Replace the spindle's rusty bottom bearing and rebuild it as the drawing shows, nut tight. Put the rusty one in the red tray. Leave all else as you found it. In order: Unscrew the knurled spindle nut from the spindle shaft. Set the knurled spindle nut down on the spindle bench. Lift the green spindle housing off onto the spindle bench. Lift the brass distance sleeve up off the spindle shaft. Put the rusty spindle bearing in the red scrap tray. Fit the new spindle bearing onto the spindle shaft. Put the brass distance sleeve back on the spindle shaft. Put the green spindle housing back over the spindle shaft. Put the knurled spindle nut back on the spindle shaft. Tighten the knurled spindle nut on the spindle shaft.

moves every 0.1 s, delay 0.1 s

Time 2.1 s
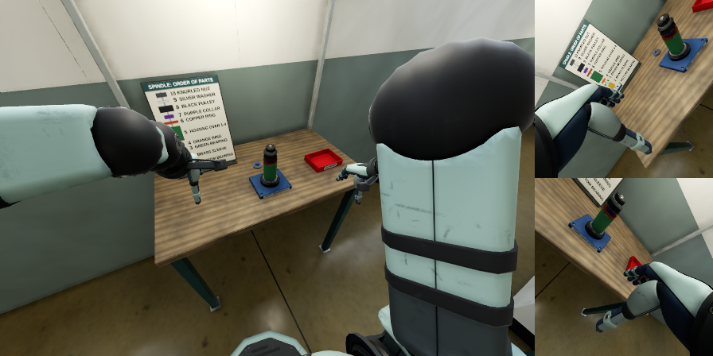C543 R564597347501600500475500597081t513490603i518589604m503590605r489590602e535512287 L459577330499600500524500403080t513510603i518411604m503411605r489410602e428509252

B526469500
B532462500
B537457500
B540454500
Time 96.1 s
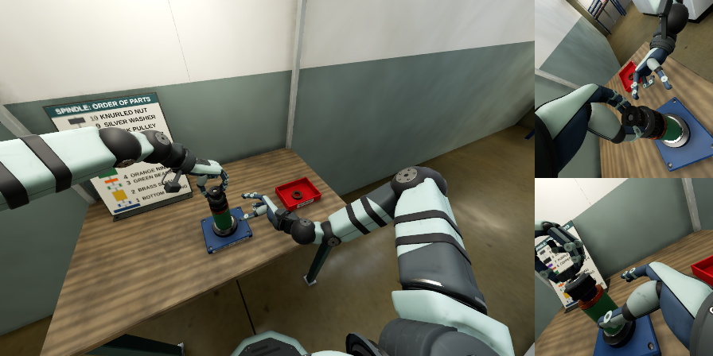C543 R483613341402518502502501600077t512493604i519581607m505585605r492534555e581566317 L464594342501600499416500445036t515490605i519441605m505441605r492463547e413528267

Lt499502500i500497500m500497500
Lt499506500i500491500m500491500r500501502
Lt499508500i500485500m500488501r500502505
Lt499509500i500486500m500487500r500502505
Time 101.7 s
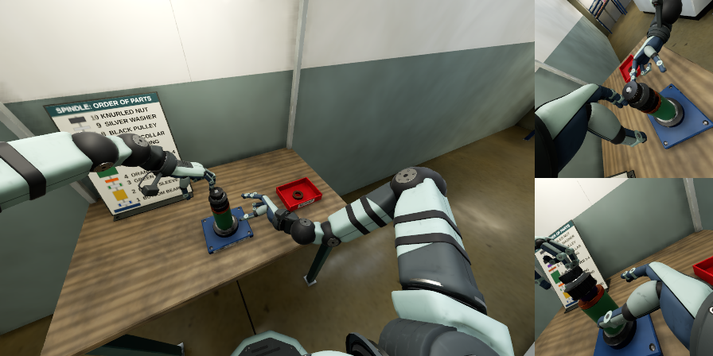C544 R483613341402518502502501600077t512493604i519581607m505585605r492534555e582567316 L454596342500600500417501445057t513497605i516429606m505426605r492466555e408529263

L531499493i503490499e509501509
L519498495i504499499m501499500
Li502505500
Li501506501
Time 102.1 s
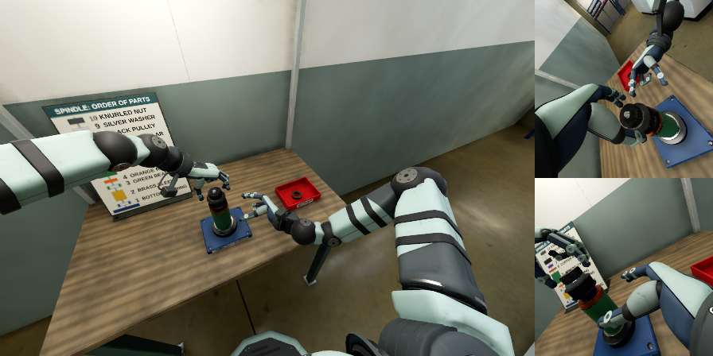C543 R482613341402517502502501600077t512493604i519581607m505585605r492534555e580567317 L462595341500600500416500446063t513497605i519419605m505425605r492466555e410528266

Li500505501
hold
hold
L501498497
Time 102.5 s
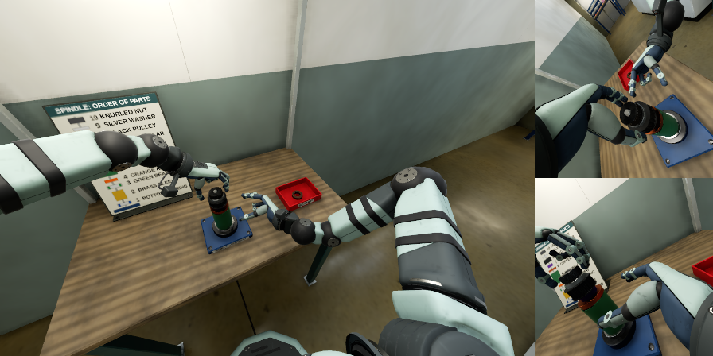C543 R483613341402517502502501600077t512493604i519581607m505585605r492534555e581567316 L463596341500600500416500446060t513497605i520424606m506424605r492466555e411529266

hold
hold
L500500499
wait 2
L497499496
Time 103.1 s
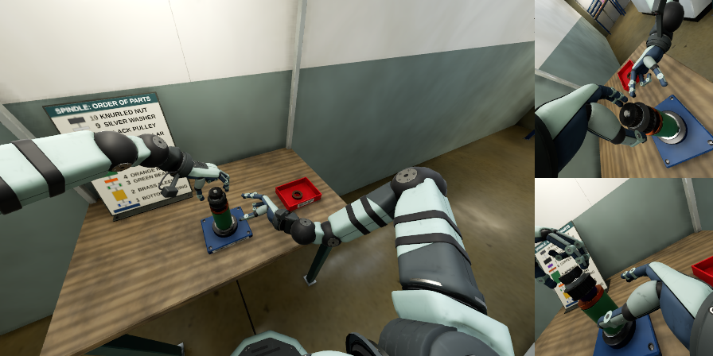C543 R483613341402517502502501600077t512493604i519581607m505585605r492534555e581567316 L463596341500600500416500446060t513497605i520424606m506424605r492466555e411528266

L494500493
L495500485
L499500478
L497499476
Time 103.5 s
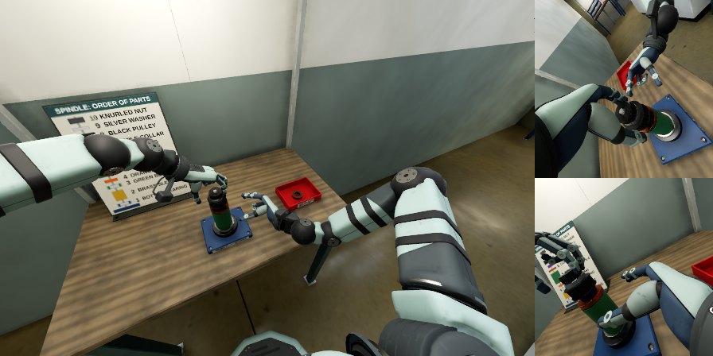C544 R483613341402517502502501600077t512493604i519581607m505585605r492534555e581567316 L461596337500600500416500446062t513497605i520424606m505420605r492466555e408528263

L492500479m500507501
L485500487m500509501
L480500496m499510501
L480501506m498510500
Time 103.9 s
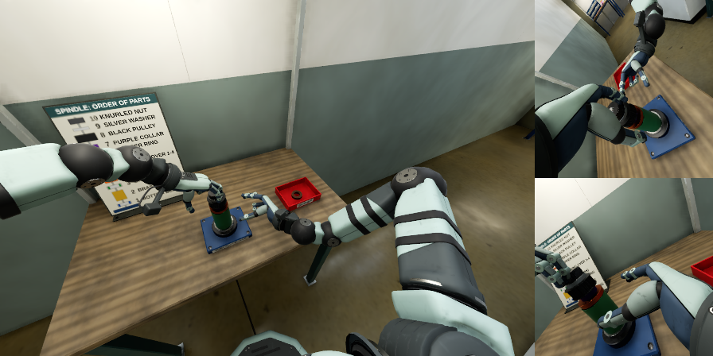C543 R482613341402517502502501600077t512493604i519581607m505585605r492534555e580567317 L458596330500600500415500447062t513497605i520424606m508420606r492466555e404527258

L482501514m497508499
L485501520m495503500
L489501520m496497500
L492496515i499495500m497495501
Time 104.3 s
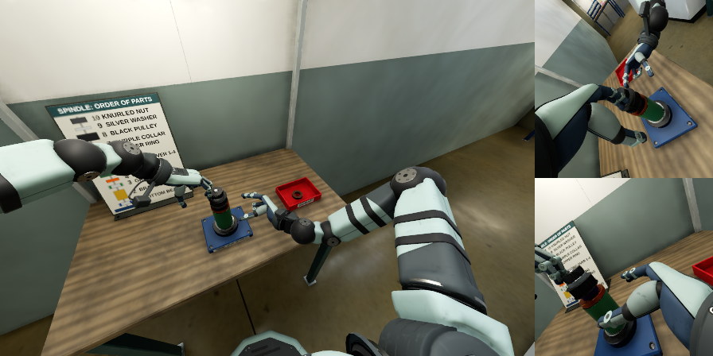C543 R483613342402518502502500600077t512493604i519581607m505585605r492534555e581567318 L451595336501600500415501447054t513497605i521430606m506431605r492466555e404528260

L495490508500497501500t500499500i499497499m499499500
L502486502500486501500i500497499m501499500
L509485499500472500500t500493500i500502499m501503499
L513491499500459500500t501482499i499508500m501508499r500500498
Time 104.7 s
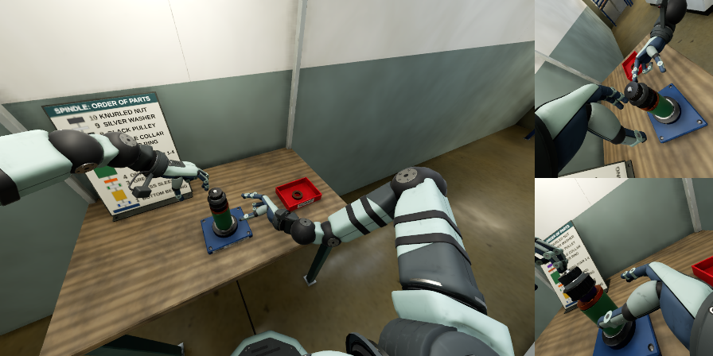C544 R483613341402517502502501600077t512493604i519581607m505585605r492534555e581567316 L450591338500600500425500434056t513496605i520427605m504429605r492466555e405527258

L514497502500451500500t500499500i500501500m501499500r500500501e521484502
L515499504500448500500t500503500r500500501e534482510
L515499504500448500500r500500501e549482516
L516499503500447501500e561485521
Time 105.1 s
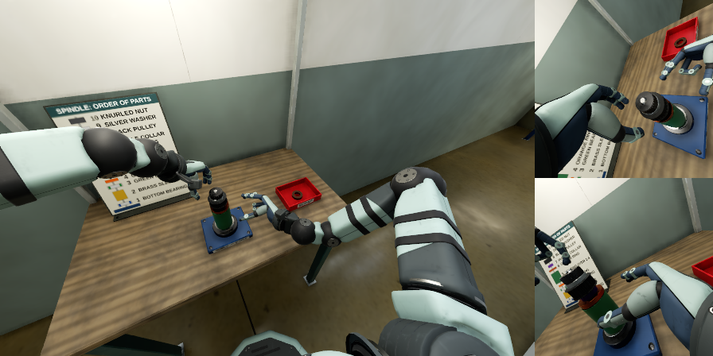C543 R483613341402517502502501600077t512493604i519581607m505585605r492534555e581567317 L456590340500600500488500401050t513492605i520429605m506429605r492466556e414520259

L516499502500448501500
L514502502500453500500
L510506501500462500500
L505512500500477500500
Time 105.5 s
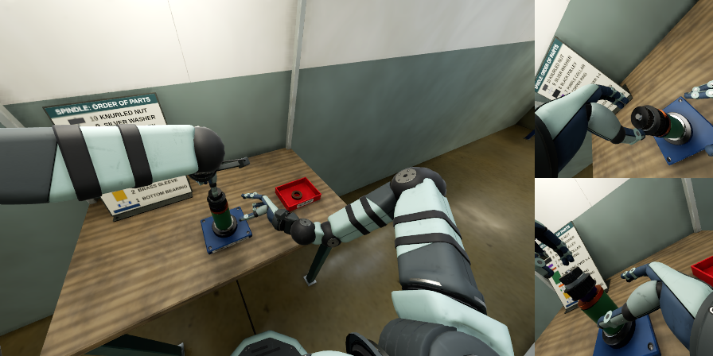C543 R482613341402517502502501600077t512493604i519581607m505585605r492534555e580567317 L462591341500600500558500418052t513493605i520428605m506428605r492466556e440516267

L501516499500492500500t500498500i500502500m500502500
L498510499t500495500i500505500m500505500
Li500505500
L500499498t500496500i500505500m500505500
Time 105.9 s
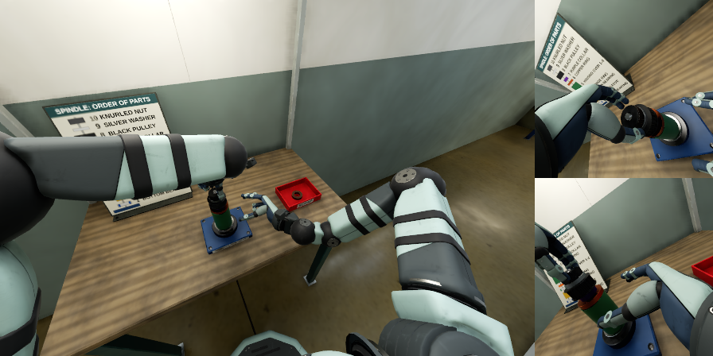C543 R482613341402518502502501600077t512493604i519581607m505585605r492534555e581567317 L463596341500600500569500427047t513491605i520431605m506431605r492466556e448520272

Lt500496500i500505500m500505500
Lt500496500i500505500m500505500
Lt500496500i500505500m500505500
Lt500496500i500505500m500505500
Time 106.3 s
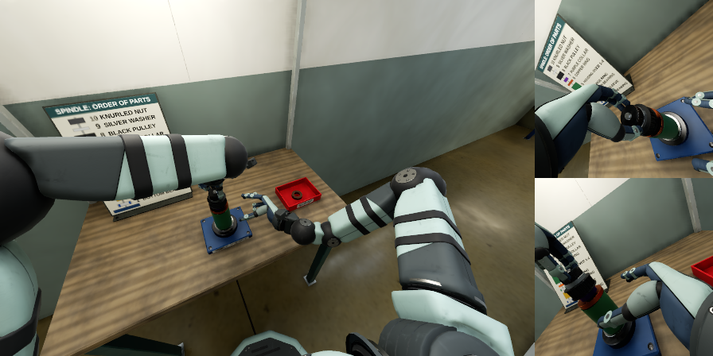C543 R482613341402517502502501600077t512493604i519581607m505585605r492534555e580567317 L463596341500600500568500427037t513487605i520437605m506437605r492466556e448519272

Lt500496499i500501500m500502500
Lt501484497i499506499m499506498r500500498
Lt502474493i499511497m499510496
Lt502472492i499513497m499512496r500500497
Lt502471491i499515496m500514495
Lt501475493i498513497m500513496r500500498
Lt501480495i498510498m500510497r500500498
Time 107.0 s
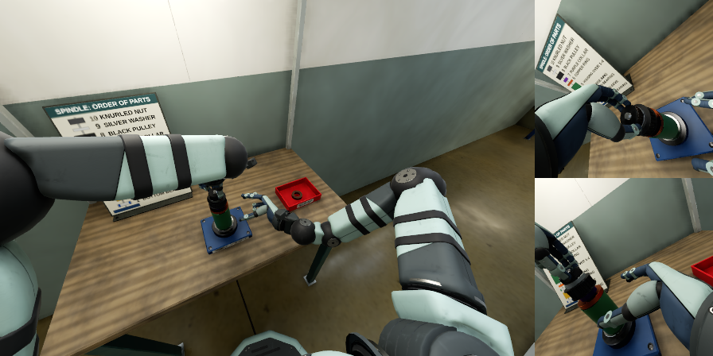C543 R482613341402517502502501600077t512493604i519581607m505585605r492534555e580567317 L463596341500600500568500427032t514484604i521439605m505439605r492466552e448519272

Lr500500498
Lr500500498
Lt500479495r500500498
hold
L498500499r500499498
L497500499
Lt501478494m500510497
Lt501475493i499512498m500511497r500499499
Lt501472492i499513497m500513496
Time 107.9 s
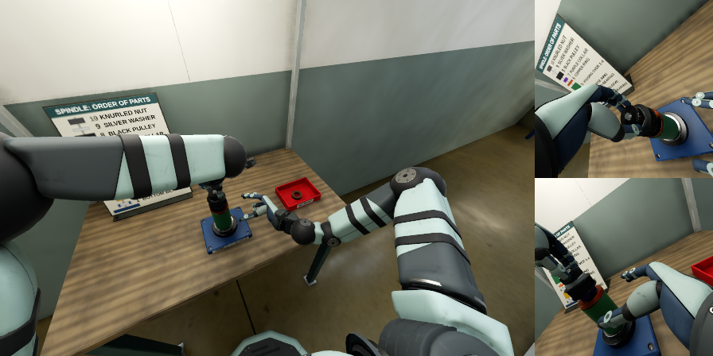C543 R482613341402517502502501600077t512493604i519581607m505585605r492534555e580567317 L463596342500600500568500427033t513485605i520440605m505439605r492465548e448520272

Lt501471491i498514497
L497500499500510500500r499499499
L498500499500529500500
L498500498500541500500
L498501499500546499500
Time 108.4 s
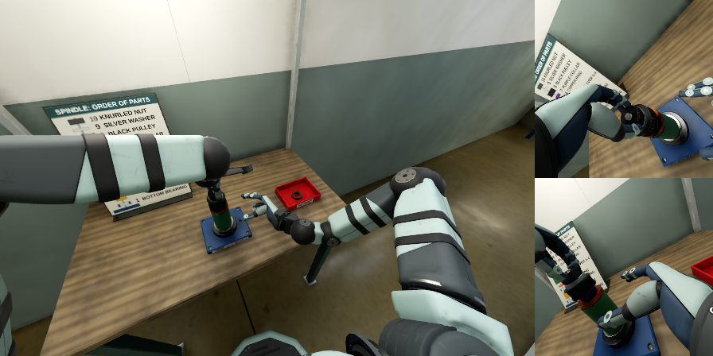C543 R482613341402517502502501600077t512493604i519581607m505585605r492534555e580567317 L463596342499600499545500411032t515485605i519440606m505440605r491464547e441518270

L499501499500547499500t496471491i499514496
L500501499501547500500e452514492
L501500499501540500500t490471491i499515496m501510496
L500500499500528499500t488472491
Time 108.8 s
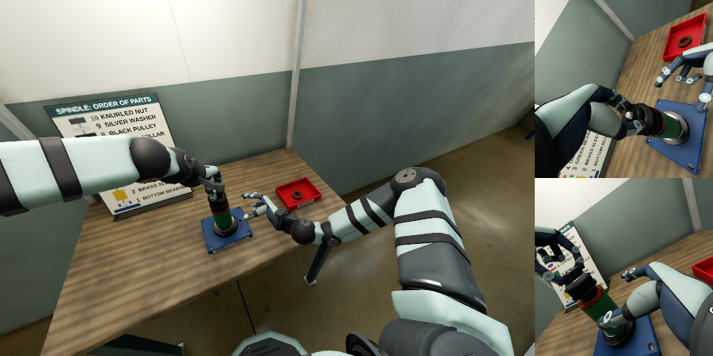C543 R483613341402517502502501600077t512493604i519581607m505585605r492534555e581567317 L463596342500600500479500402030t523483604i519439605m504441605r491464546e422520265

L498500499500486500500
Lt485473491m501512496
hold
hold
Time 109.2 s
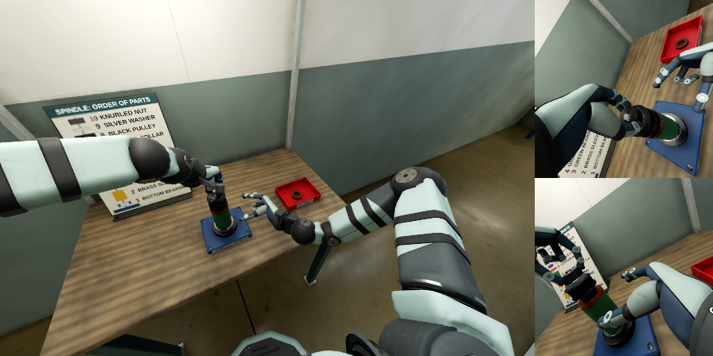C543 R482613341401517502502501600077t512493604i519581607m505585605r492534555e580567317 L463596342499600500485500401030t517483605i520441605m505439605r491464546e420520265

Lt490473490i499512496
L497500499
hold
hold
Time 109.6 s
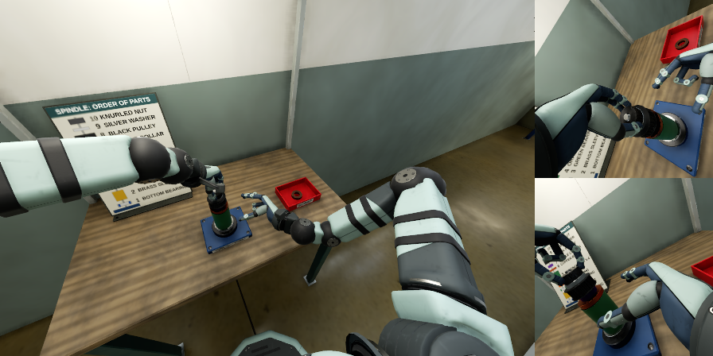C543 R482613341402517502502501600077t512493604i519581607m505585605r492534555e580567317 L464596341500600500485500401030t516483604i520441605m505439605r491464546e421520265

Lt489473490i499511497
Lt495484496i499507498m501509497
Lt499497500i500501500m500502500
Lt500501500i500499500m500499500
hold
Lt498500500i499499500m500499500
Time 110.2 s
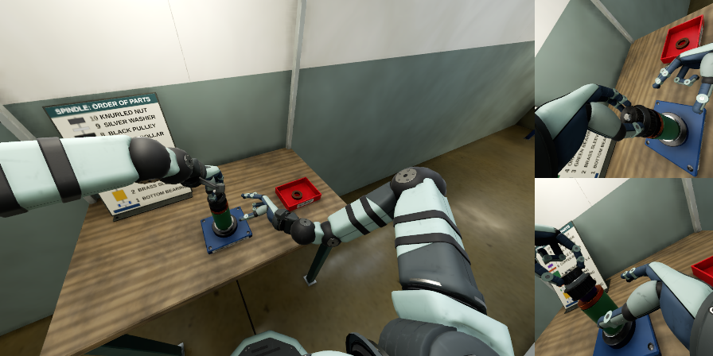C543 R482613341402517502502501600077t512493604i519581607m505585605r492534555e580567317 L464596341500600500485500401034t518485605i521439605m505438605r491464546e421520264

Lt498500500m500499500
Lt499503500i499497500m500496500
Lt497507500i500492500m500493500r500501504
Lt496511499i500487500m500490500
Lm500491500r500500505
